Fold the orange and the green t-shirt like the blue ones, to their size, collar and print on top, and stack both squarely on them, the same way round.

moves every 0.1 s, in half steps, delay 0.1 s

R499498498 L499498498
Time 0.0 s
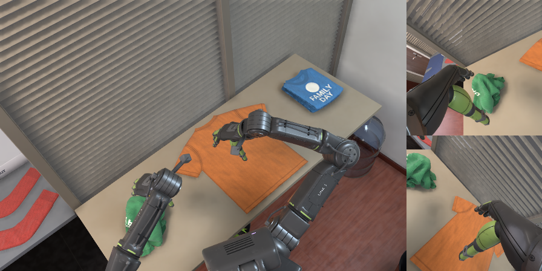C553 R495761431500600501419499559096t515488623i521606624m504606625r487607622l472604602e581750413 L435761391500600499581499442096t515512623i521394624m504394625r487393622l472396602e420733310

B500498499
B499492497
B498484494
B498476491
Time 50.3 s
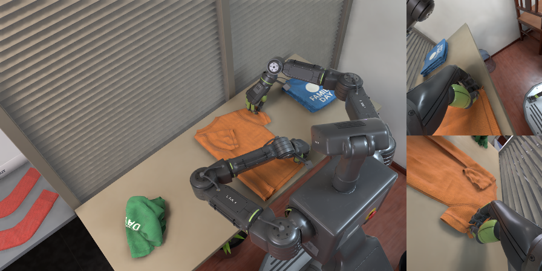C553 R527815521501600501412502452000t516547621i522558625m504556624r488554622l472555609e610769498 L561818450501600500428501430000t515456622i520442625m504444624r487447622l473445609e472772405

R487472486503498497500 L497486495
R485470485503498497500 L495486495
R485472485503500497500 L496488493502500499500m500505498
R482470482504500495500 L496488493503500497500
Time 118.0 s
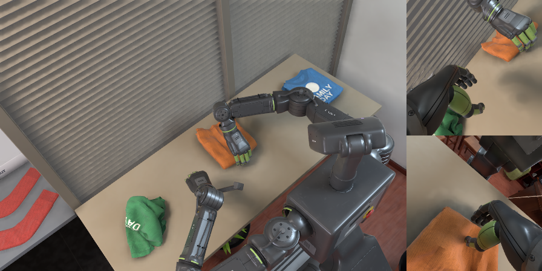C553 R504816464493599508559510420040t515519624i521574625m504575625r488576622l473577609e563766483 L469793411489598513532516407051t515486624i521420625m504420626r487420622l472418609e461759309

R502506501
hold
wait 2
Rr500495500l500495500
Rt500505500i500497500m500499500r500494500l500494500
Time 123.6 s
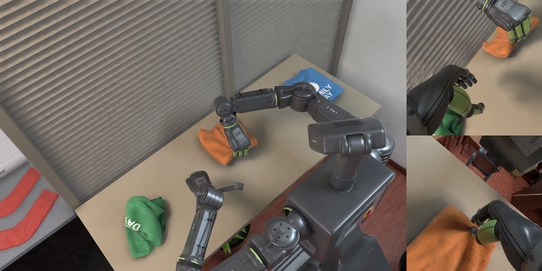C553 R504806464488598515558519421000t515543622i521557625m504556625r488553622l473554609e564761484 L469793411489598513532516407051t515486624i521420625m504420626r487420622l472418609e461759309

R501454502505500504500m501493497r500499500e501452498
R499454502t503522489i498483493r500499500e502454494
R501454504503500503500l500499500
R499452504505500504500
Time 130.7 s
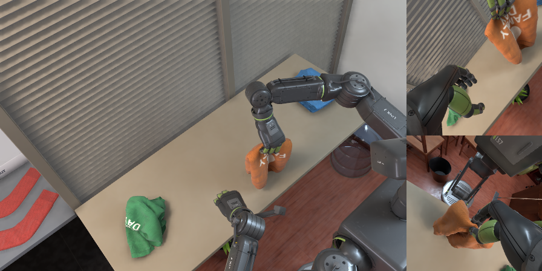C553 R528759434481595524556530423000t515544622i520558625m505556625r488551621l472553609e592718448 L496771379489598513531516407051t515486624i521420625m504420626r487420622l472418609e488737276

R505494497496512501500
R505496497496516501500
R507494498494520500500
R509494496491524502500
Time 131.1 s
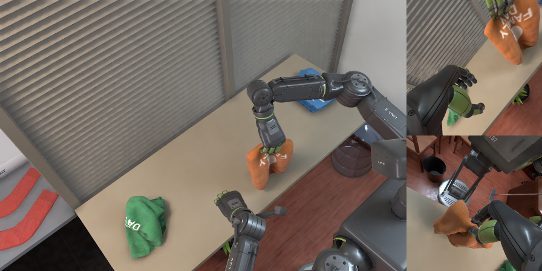C553 R529758434482596523550529419000t515544622i520558625m505556625r488551621l472553609e593718449 L496771378489598514532517407051t515486624i521420625m504420626r487420622l472418609e488737276

R509494496491528502500
R509492496492532500500
R510492495492534500500e520498512
R510492495489534501500e523498515
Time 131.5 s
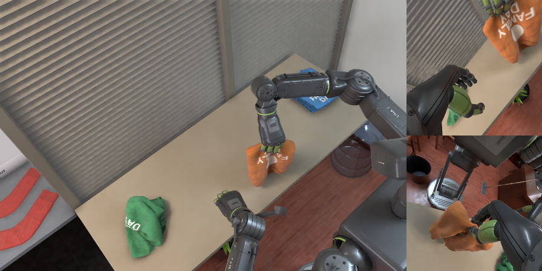C553 R530757433487597520531523408000t515544622i520558625m505556625r488551621l472553609e597719452 L496771378489598513531516407051t515486624i521420625m504420626r487420622l472418609e488737276

R510492495489534501500
R510494495489534501500
R510496495489534501500
R511494497489534501500
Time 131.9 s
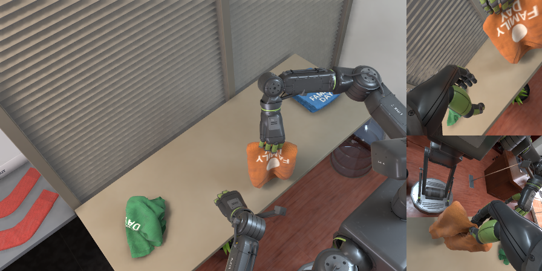C553 R532756431491598516506516402000t515544622i520558625m505556625r488551621l472553609e603719456 L496771378489598514531516407051t515486624i521420625m504420626r487420622l472418609e488737276

R512494495491534502500
R510494495491534502500e532496513
R510496495489534501500
R510496495491534502500
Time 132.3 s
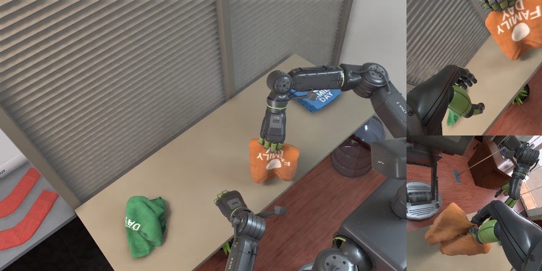C553 R533755430494599511480509402000t515544622i520558625m505556625r488551621l472553609e610720459 L496771378489598513531516407051t515486624i521420625m504420626r487420622l472418609e488737276

R512498495492534500500
R512498495494534500500
R510498495496534501500
R510498493498536499500e530484504
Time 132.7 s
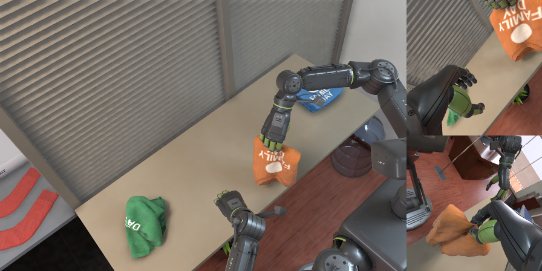C553 R535755429495600506456503410000t514544622i520558625m505556625r488551621l472553609e617720462 L496771378489598514532516407051t515486624i521420625m504420626r487420622l472418609e488738276

R510496493498536499500e530480502
R510496495498534499500e529482502
R512498495496534499500e527484501
R512498495496536499500e527482499
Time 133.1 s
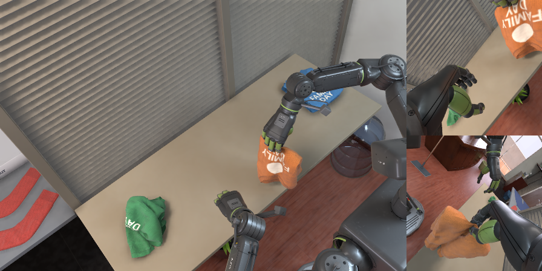C553 R536755428497600505434502425000t514544622i520557625m505556625r488551621l472553609e623716462 L496771378489598514531516407051t515486624i521420625m504420626r487420622l472418609e488738276

R510498493498536501500e526478497
R510498493498536501500
R512496493496534499500
R512496493496534499500
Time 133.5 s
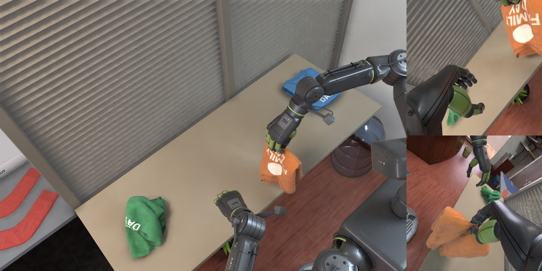C553 R538755426498600503416500446000t514544622i520557625m505556625r488551621l472553609e629712462 L496771378489598513532516407051t515486624i521420625m504420626r487420622l472418609e488738276

R510498493498536499500
R510498493498536499500
R511498491498536499500e511464484
R511498491498536499500e509462482
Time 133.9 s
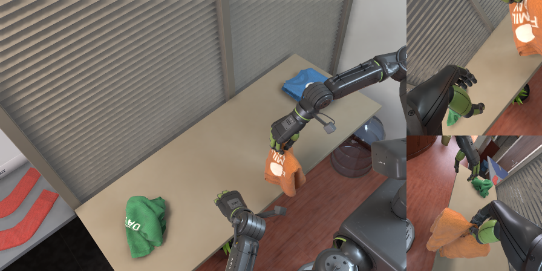C553 R540755425500600501405500469000t514544622i520557625m505556625r488551621l472553609e633706460 L496771378489598514532516407051t515486624i521420625m504420626r487420622l472418609e488738276

R511498491498536499500e505462481
R511498491498536499500
R513498491500536500500
R513500489500536500500
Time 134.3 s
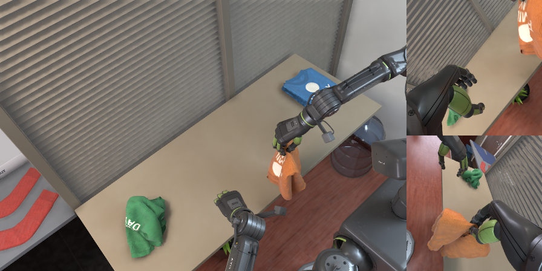C553 R541755423500600500400500492000t514544622i520557625m505556625r488551621l472553609e635698456 L496771378489598514532516407051t515486624i521420625m504420626r487420622l472418609e488737276

R512498489500536500500
R512500489501536498500
R513500489501536498500e487464471
R514500487500536500500e486464469
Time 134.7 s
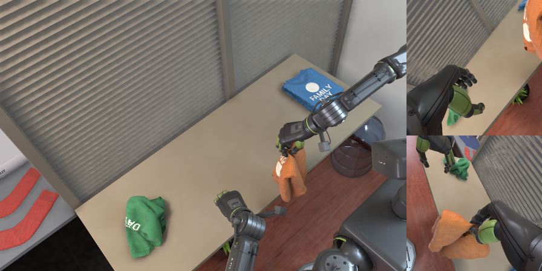C553 R543756420500600500403500523000t514544622i520557625m505556625r488551621l472553609e633691451 L496771378489598513532516407051t515486624i521420625m504420626r487420622l472418609e488737276

R514500487500536500500e484468468
R514500487500536500500e480470469
R514500487500536500500e478472469
R512500487500534500500e478474469
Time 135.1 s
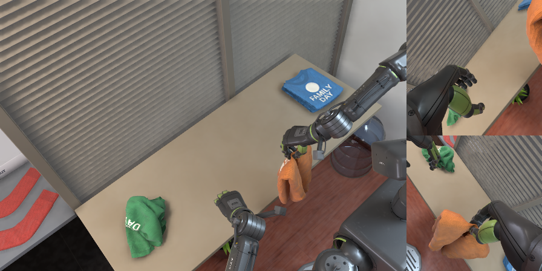C553 R546756418500600500412500548000t514544622i520557625m505556625r488551621l472553609e630684445 L496771378489598513532516407051t515486624i521420625m504420626r487420622l472418609e488738276

R512500489500530500500e477478471
R511500491501526498500e480482474
R510500493501524498500e482484476
R510500493500518500500
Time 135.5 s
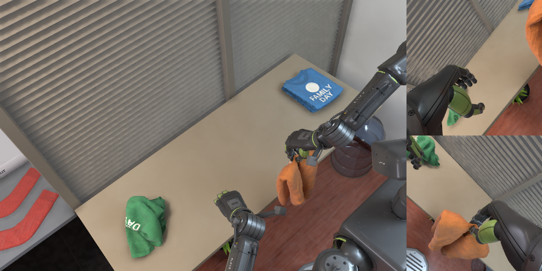C553 R548757415500600500425500566000t514544622i520557625m505556625r488551621l472553609e625679438 L496771378489598514532516407051t515486624i521420625m504420626r487420622l472418609e488737276

R508498494500514500500
R507498498500510500500
R505498497500506500500
hold
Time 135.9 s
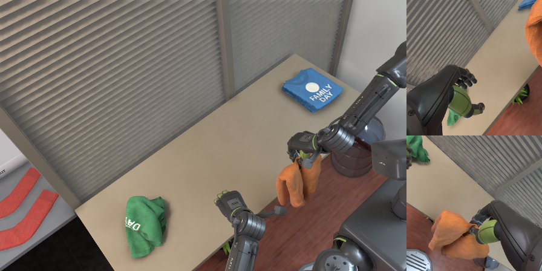C553 R549757414500600500433500575000t514544622i520557625m505556625r488551621l472553609e623677435 L496771378489598514532516407051t515486624i521420625m504420626r487420622l472418609e488738276

hold
hold
hold
hold
